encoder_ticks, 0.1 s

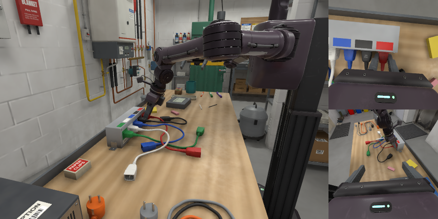R joints 49 57 -31 125 -65 18 -107, 427 -48 247, 11 85 -52, 99 -14 -1, 110. L joints 92 55 -101 100 -66 -17 -44, 570 266 52, 38 2 -92, 6 -100 0, 26. Torso joints 698. Camera 244 988 348, 30 -90 -32, -95 -32 0
2606,2698,1691,3468,1311,2250,826,110,3100,2673,902,3185,1301,1855,1547,26,698

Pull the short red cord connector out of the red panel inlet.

2605,2699,1692,3469,1311,2251,827,110,3099,2677,903,3195,1301,1851,1552,0,698
